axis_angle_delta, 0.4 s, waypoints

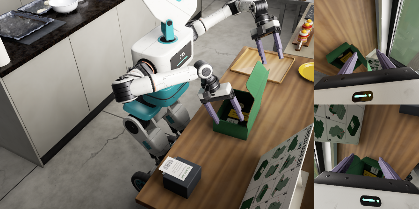R 501 -230 992, 41 13 -90, -89 -15 -43, 98. L 541 162 1076, 51 -47 -72, 80 -4 59, 75. Base. Camera 833 -1143 1869, -47 61 -63, 83 55 -8

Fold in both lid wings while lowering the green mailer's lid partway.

right position: 8.0 0.0 1.7; rotation: -0.57 -0.17 0.80 2.8
left position: 4.4 2.0 -5.3; rotation: 0.98 0.20 0.02 23.7; gripper: 9.8
base: 0.0 0.0 0.0
